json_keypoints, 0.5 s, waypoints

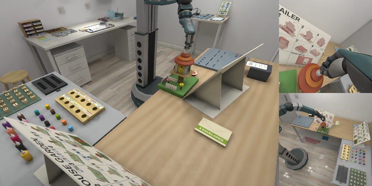R 578 -548 1057, 0 0 -100, 67 -74 0, 0, tips 16 44 124, 24 52 125, 6 50 125. Base. Camera 877 -1315 1357, -50 60 -62, 78 63 -2
{"arm": {"points": [578.2, -547.8, 1176.8, 571.2, -540.2, 1056.8, 584.7, -555.0, 1056.8], "thumb": [15.8, 43.7, 124.0], "index": [23.7, 52.5, 125.4], "middle": [6.4, 50.3, 124.7]}, "base": [0.0, 0.0, 0.000]}

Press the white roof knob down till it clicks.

{"arm": {"points": [578.2, -547.8, 1182.7, 571.3, -540.3, 1062.7, 584.8, -555.0, 1062.7], "thumb": [15.9, 46.6, 123.0], "index": [23.7, 53.6, 125.1], "middle": [6.7, 52.6, 124.5]}}
